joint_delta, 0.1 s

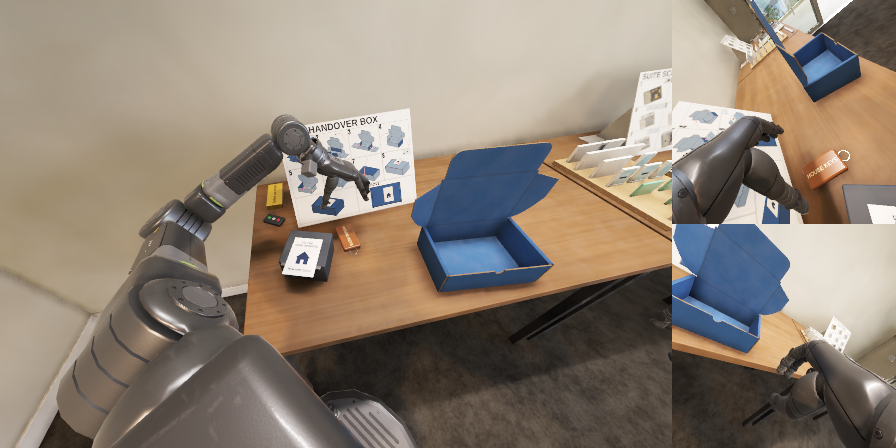R joints 50 70 -43 122 60 -47 23, 497 -241 940, 30 15 -94, 83 44 33, 30, tips 15 24 124, 24 69 125, 7 69 125, -10 40 66, -21 39 60. L joints 33 67 -9 109 83 -78 -10, 455 358 939, 1 -1 -100, -82 57 -2, 96, tips 15 12 123, 21 -105 124, 4 -106 125, -12 -106 122, -28 -101 104. Torso joints 239. Base. Head 41 42. Camera 99 55 1329, 50 49 -71, 65 -76 -6

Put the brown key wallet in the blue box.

R500500500500500500500501t500499500m500500500r500500500l500500500 L409497499538438567540497t500496501i500505501m500505500r500505500l500503502 B500500500
